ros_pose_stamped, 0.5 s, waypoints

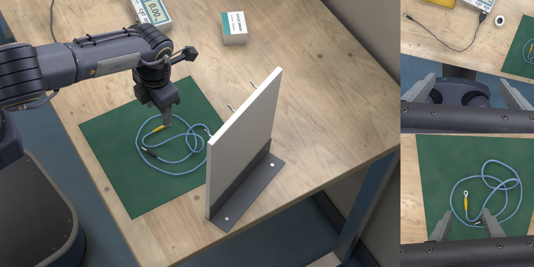R 403 -401 80, 3 0 -100, -4 -100 0, 50. L 371 -69 353, 0 0 -100, 0 -100 0, 110. Camera -60 -1109 1271, 35 42 -84, 78 -63 1
right_pose: {position: {x: 0.4034, y: -0.4013, z: 0.0795}, orientation: {x: 1.000, y: -0.018, z: 0.015, w: 0.001}}
right_gripper: {position: 0.0504}
left_pose: {position: {x: 0.3712, y: -0.0685, z: 0.3531}, orientation: {x: -1.000, y: 0.000, z: 0.001, w: 0.001}}
left_gripper: {position: 0.1100}

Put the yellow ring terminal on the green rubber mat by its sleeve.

right_pose: {position: {x: 0.4036, y: -0.4006, z: 0.1221}, orientation: {x: 1.000, y: -0.018, z: 0.014, w: 0.001}}
right_gripper: {position: 0.0549}
left_pose: {position: {x: 0.3713, y: -0.0685, z: 0.3530}, orientation: {x: -1.000, y: 0.000, z: 0.001, w: 0.001}}
